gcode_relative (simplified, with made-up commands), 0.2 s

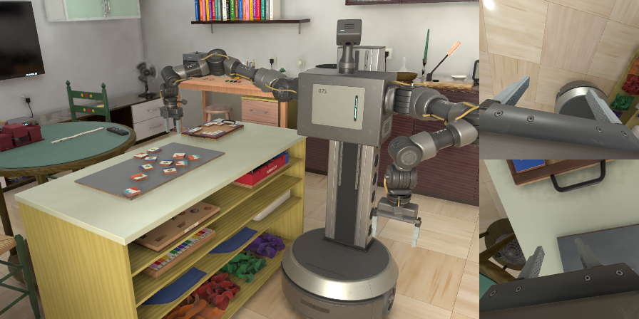R 226 -821 809, -1 0 -100, -5 100 0, 61. L 480 344 685, 0 0 -100, 0 -100 0, 110. Base. Camera 1676 592 1375, -77 -54 -34, -56 83 -3

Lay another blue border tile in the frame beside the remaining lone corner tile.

T1 G91 G1 X39.7 Y6.1 Z-0.3 A-0.1 B-0.1 C0.2 S60.9
